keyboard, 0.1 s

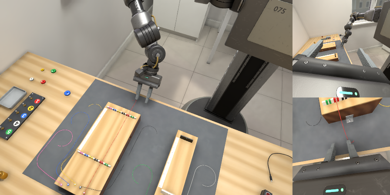R 12 707 488, -22 84 -50, -92 0 39, 35. L 469 395 206, -83 7 56, 55 32 77, 110. Camera 1536, 3 82 57, 100 -4 0

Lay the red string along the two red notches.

R> d2 r1 w2
